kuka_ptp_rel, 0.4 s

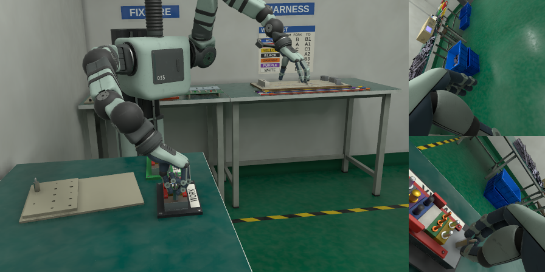R joints 99 34 18 36 -24 -54 -63, 642 -364 59, 0 -1 -100, 62 78 0, 7, tips 12 27 105, 20 49 106, 5 45 106, -8 33 55. L joints 157 -15 -38 121 -40 -6 -5, 482 289 236, 0 0 -100, -100 0 0, 81, tips 13 10 103, 18 -89 104, 3 -89 105, -11 -90 102. Torso joints 687. Base. Camera 1299 -837 416, -73 63 -27, 66 75 -3

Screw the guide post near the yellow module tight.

R: PTP_REL {A1 15.63, A2 -6.24, A3 -17.92, A4 27.14, A5 6.61, A6 32.00, A7 24.90}
R: GRIP(0.0)
R: SET_thumb({thumb_x 1.4, thumb_y 5.2, thumb_z -2.7})
R: SET_index({index_x -1.0, index_y -3.8, index_z -2.0})
R: SET_middle({middle_x 0.1, middle_y -4.1, middle_z -2.1})
R: SET_ring({ring_x 0.0, ring_y 0.0, ring_z -3.4})
L: PTP_REL {A1 0.08, A2 0.05, A3 -0.06, A4 -0.14, A5 -0.04, A6 -0.22, A7 0.03}
SET_torso({t1 -1.2})
